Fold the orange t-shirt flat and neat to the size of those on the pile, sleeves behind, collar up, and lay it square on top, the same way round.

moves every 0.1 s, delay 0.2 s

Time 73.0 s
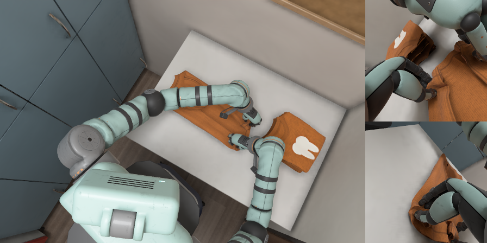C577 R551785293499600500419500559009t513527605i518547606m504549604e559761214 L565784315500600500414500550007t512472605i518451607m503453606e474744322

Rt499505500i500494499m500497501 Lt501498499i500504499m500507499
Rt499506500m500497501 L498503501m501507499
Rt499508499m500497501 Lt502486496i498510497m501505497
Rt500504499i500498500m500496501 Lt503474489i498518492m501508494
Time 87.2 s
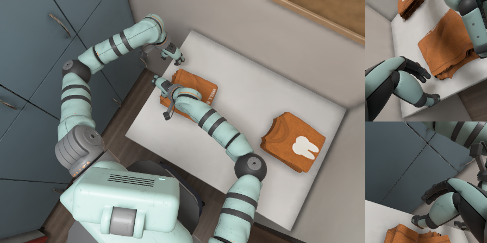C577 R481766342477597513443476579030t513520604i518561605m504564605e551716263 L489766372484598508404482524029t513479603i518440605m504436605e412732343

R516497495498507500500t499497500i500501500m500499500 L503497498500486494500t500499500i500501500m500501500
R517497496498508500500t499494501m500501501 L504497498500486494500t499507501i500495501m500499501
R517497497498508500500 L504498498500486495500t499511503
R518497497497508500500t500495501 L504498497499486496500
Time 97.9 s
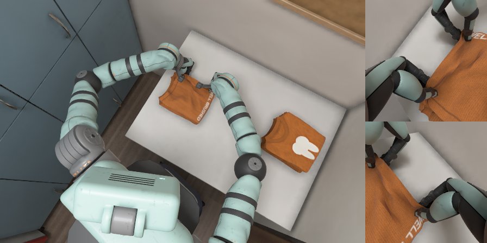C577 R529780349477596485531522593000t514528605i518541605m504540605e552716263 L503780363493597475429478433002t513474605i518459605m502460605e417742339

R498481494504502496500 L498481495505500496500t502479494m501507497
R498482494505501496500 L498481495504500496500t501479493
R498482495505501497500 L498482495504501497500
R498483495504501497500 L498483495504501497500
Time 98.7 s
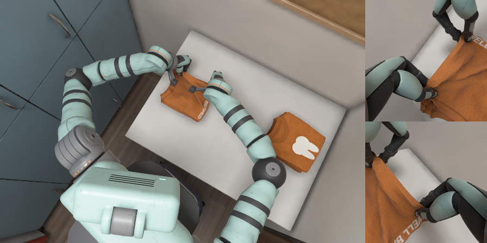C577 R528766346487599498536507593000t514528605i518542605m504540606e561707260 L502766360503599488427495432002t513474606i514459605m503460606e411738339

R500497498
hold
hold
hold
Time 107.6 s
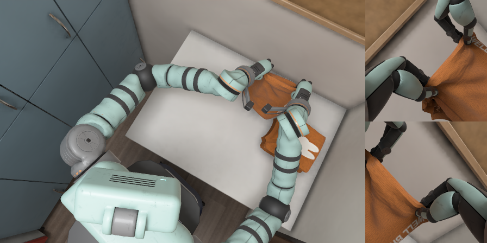C577 R596725327522591536548458577000t514529605i518542605m504540606e573739233 L570725342534589529429545446001t514473605i518459605m503460606e473725336

R526498493504501498500 L526498494504500498500t503463481
R524498493504501498500 L525498494504500497500
R523498494503501498500 L523498495503500498500
R522498494503500498500 L521498495503500498500
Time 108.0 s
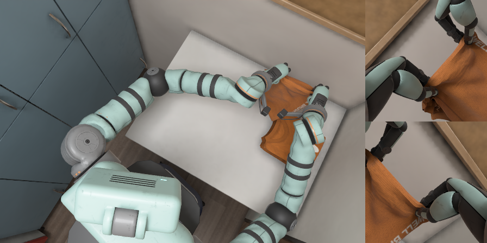C577 R608725324525588541548452574000t514529605i518542605m504540606e576738228 L583725340537587534430550449001t515473605i518459605m503460606e482722330

R519498495503500498500 L519498495503500498500
R517499495502501499500 L517498496503500498500e513489490
R515499496502501499500 L515498497
R512498496502501498500 L512498497502500499500
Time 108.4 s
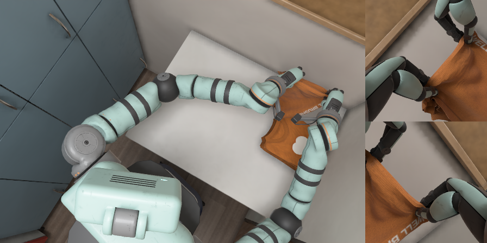C577 R618725322527585544547448571000t514529605i518542605m504541606e579737224 L593725338538584538431553451001t515473605i518459605m503460606e489718325

R510498496502501499500 L509498497
L504498498501500499500t502469486i497519490m501511494
L500498499t500476491i498514493m501508495
R498498500 Lt500479493i498512495m501507496
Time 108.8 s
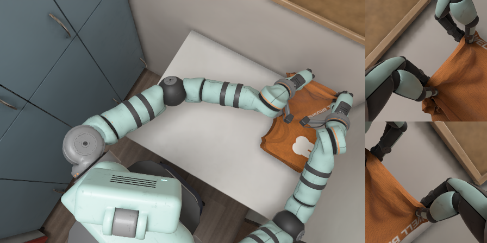C577 R624725321528584546548446569000t514529605i518542605m504541606e580736223 L599725337539583540432555452001t515473605i518459605m503460606e493715322

hold
hold
hold
R498498500
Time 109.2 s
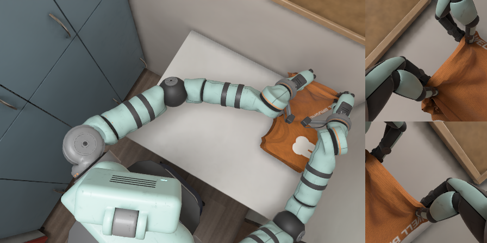C577 R624725321528584546548446569000t514529605i518542605m504541606e580736223 L599725337540583540432556452002t515474606i521460605m505459607e493715322

R497498501 L497498500
hold
hold
R498498500 L498499500
hold
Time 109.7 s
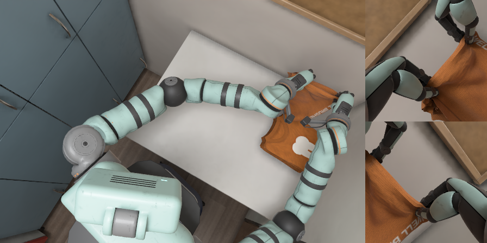C577 R623725321529584546548446569000t514529605i518542605m504541606e579736223 L599725337540583540432556452002t515474606i521460605m505459607e492715322

hold
hold
Re491507510
Re482513519
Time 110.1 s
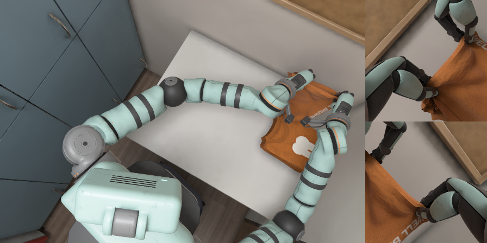C577 R623725321528584546548446569000t514529605i518542605m504541606e579736223 L599725337540583540432556452002t515474606i521460605m505459607e492715322

R498498500e478513522
R498498500500500499500e478510521
Re486506514
hold
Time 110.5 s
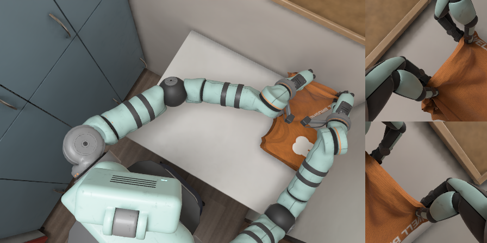C577 R623725321528584547547446569000t514529605i518542605m504541606e571742231 L599725337540583540432556452002t515474606i521460605m505459607e492715322

hold
hold
hold
hold
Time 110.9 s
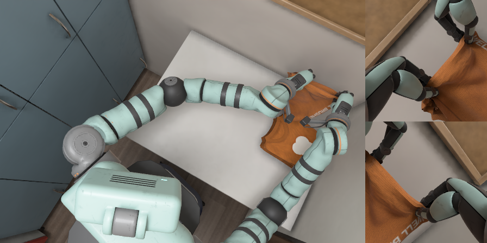C577 R623725321529584546547445569000t514529605i518542605m504541606e569743233 L599725337540583540432556452002t515474606i521460605m505459607e492716322

R503498497 L503498497
R509498495 L508498495501500499500
R513499493502500499500 L512498493
R515499492 L515499492502500499500
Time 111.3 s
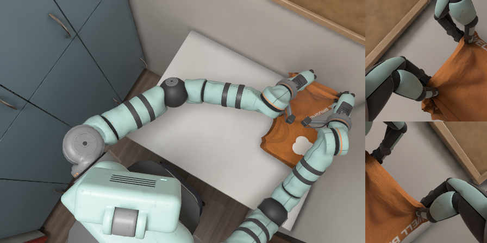C577 R625725320529584546547445569000t514529605i518542605m504541606e571742232 L601725336540582541433556452002t515474606i521460605m505459607e494715320

R515499492502500499500 L515498492
R514499493502500499500 L513499493502500498500t500476491m499509495
R511500494502500498500 L511500494503500498500t500473489i495513493m499510494
R509503495502500498500 L509503495t499478492i495511495m498508495
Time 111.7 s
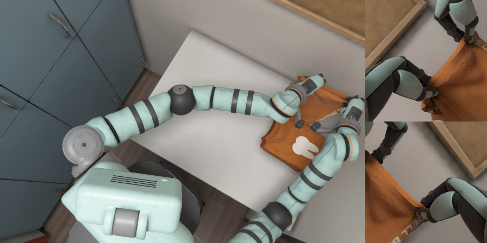C577 R633725317530582549546443568000t514529605i518542605m504541606e573741229 L608725333541580543434559454002t515474606i521460605m506459607e500711313

R507507496502500499500 L506507496502500499500m498508496
R505511497502500499500 L503511497502499498500e506497487
R502512498502500499500 L501512498e505497490
R500510499 L500510499501500499500e504499492
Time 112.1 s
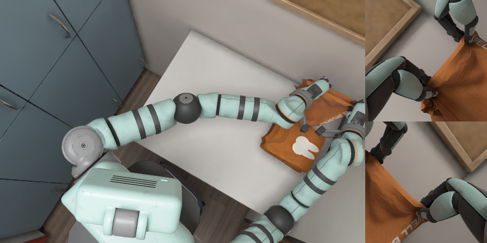C577 R637729315531580552545440566000t514529605i518542605m504541606e574742226 L612729331542578546435561455002t515474606i521460605m502460606e503709306

R499505500501500499500
L497499500
hold
L497498499
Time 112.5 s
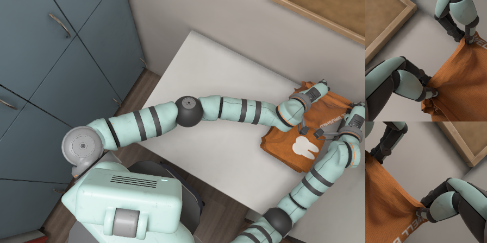C577 R637733315532579553544438565000t514529605i518542605m504541606e573744225 L613732331543577547435562456002t515474606i521461605m502460607e504709305

hold
hold
hold
hold
hold
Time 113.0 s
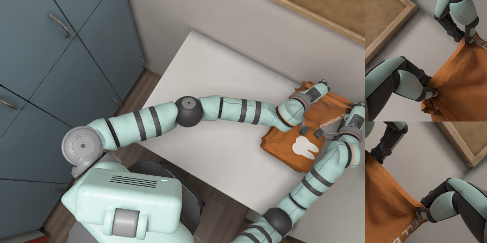C577 R637733315532579553544438565000t514529605i518542605m504541606e573744225 L613732331543578546435562456002t515474606i521461605m502460607e504709305

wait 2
R498502499 L497502499
R497506498499500500500 L496506498
R496508497 L495509497499500500500
R496508496499500501500 L495509496e500500500
R496506495 L494506495499500501500e499499501
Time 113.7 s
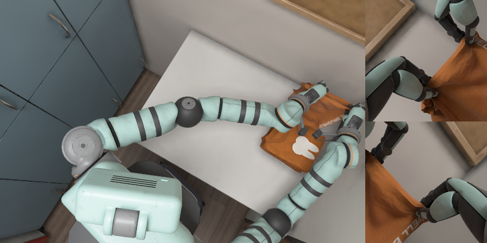C577 R637736314532579552544439566000t514529605i518542605m504541606e572746224 L612736330543578546435562455002t515474606i521461605m502460607e503711305

R494504493 L493503494t500476492i495511495
R492501491499500500500 L492502490499501501500t500477492i495510495
R491500488498500501500 L490500488
R490499485 L488500486498500500500
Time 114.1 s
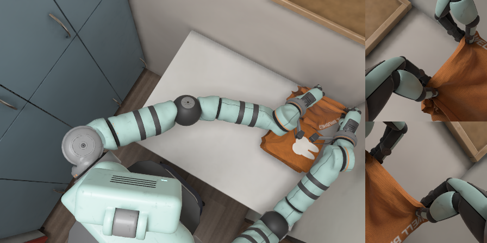C577 R635738311531580551545440566000t514529605i518542605m504541606e571748221 L610738327542579545434560455002t514474606i520461605m502460607e502712307

R489499484499500500500 L488499483498500501500
R488500483498500500500 L487500483
R488500483498500501500 L487500483499500500500
R488501483 L488501483498500500500
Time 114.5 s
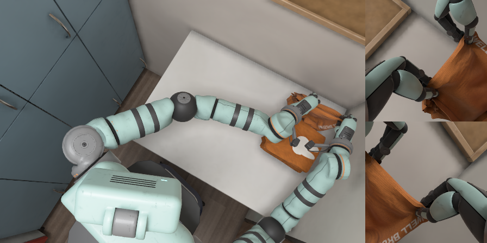C577 R630739304530582549546442568000t514529605i518542605m504541606e569753216 L606739321541580543434559454002t515475606i521462604m502460607e499716311

R488502483499500501500 L488503483498501501500e497506502
R488504483 L488504483e497506502
R488505484499500501500 L488505484499500501500
R489505485498500501500 L488505485
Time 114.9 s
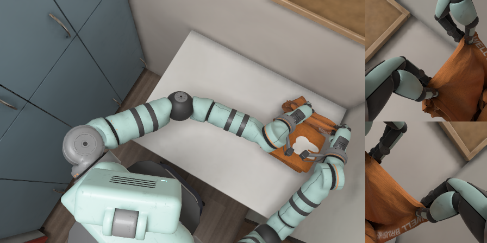C577 R626741297529583548547444568000t514529605i518542605m504541606e567757210 L601741313541582541433557453002t515475606i521462604m502460606e497720312

R490505485e493508491 L489505485499500501500
R490506486 L490507486
R490507487499500500500 L490508487
R491508488 L490508487499500500500
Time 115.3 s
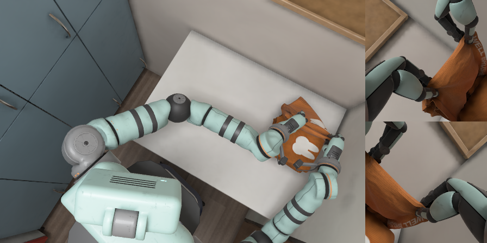C577 R621744290529584547547445569000t514529605i518542605m504541606e563761205 L597744306540583540432556452002t515475606i521462604m502460606e496725311

R492508489 L491508488
R493508490500500501500 L492508490
R493508491 L493508492
R493507492499500500500 L494507492e499503499
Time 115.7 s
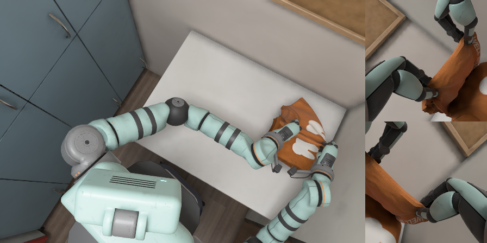C577 R618748285528584546547446570000t514529605i518542605m504541606e560764199 L593749301540583539432555452002t515475606i521462604m502460606e494730310

R494506493 L494507493
R495506494 L495506494
R496504495 L495504495499500501500
R497501497
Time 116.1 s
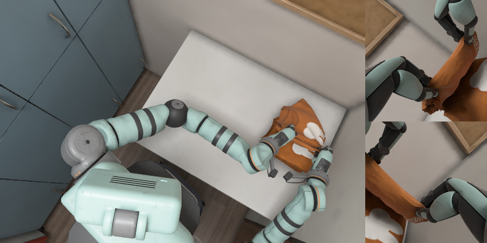C577 R616752282528585545548447570000t514529605i518542605m504541606e557766196 L591752298540583539432555452002t515475606i521462604m502460606e494732309

L498499499
hold
hold
hold
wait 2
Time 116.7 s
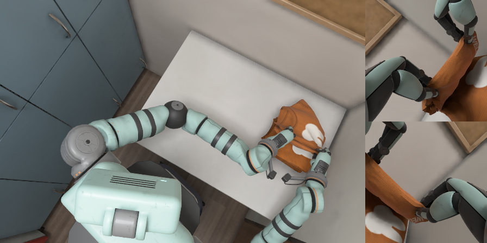C577 R616753281528585545548447570000t514529605i518542605m504541606e556767195 L591753297539584539432554451002t515475606i521462604m502460606e493733309

hold
R498500498 L498500498501501499500
R497503496 L496502497
R496504495501500499500 L495504496501500499500
R495505495 L495506494
R494507493502500499500 L494507493501499499500
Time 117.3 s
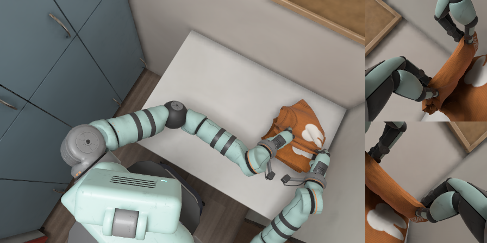C577 R615755280528584546547446570000t514529605i518542605m504541606e555767193 L590755296540583539432556452002t515475606i521462604m502460606e493734309

R494507493 L494507493
R494508492502500499500 L494508493502500499500e500502497
R494509492 L494509492502500499500e500500498
R494509492502500499500 L494509492502500499500e501501498
